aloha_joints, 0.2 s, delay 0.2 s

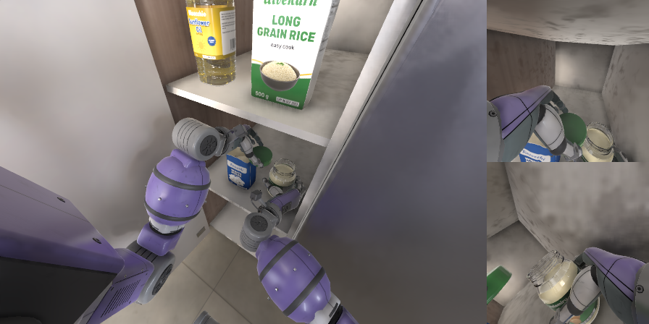R joints 73 -2 -74 79 -47 -75 166, 609 137 54, 78 55 -31, 57 -82 0, 94, tips 15 -8 124, 21 101 125, 4 102 125, -12 102 122. L joints 52 13 9 131 21 -85 46, 576 211 169, 37 -50 -78, -86 -50 -9, 45, tips 14 -5 125, 15 -85 126, 6 -45 63, -10 -43 56. Torso joints 137. Camera 238 45 508, 59 39 -71, 55 -83 0
[0.903, 0.224, 0.161, 2.284, 0.372, -1.482, 0.802, 0.47, 0.014, -0.005, 0.125, 0.015, -0.085, 0.126, 0.006, -0.045, 0.063, -0.010, -0.043, 0.056, 1.272, -0.032, -1.290, 1.374, -0.826, -1.312, 2.891, 0.98, 0.015, -0.008, 0.124, 0.021, 0.101, 0.125, 0.004, 0.102, 0.125, -0.012, 0.102, 0.122, 0.137]

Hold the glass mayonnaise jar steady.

[0.957, 0.229, -0.056, 2.215, 0.226, -1.437, 0.964, 0.31, 0.016, -0.023, 0.124, 0.016, -0.067, 0.124, 0.006, -0.045, 0.063, -0.010, -0.043, 0.056, 1.273, -0.032, -1.290, 1.375, -0.826, -1.314, 2.889, 0.83, 0.015, 0.000, 0.125, 0.021, 0.092, 0.125, 0.004, 0.094, 0.125, -0.012, 0.094, 0.122, 0.137]
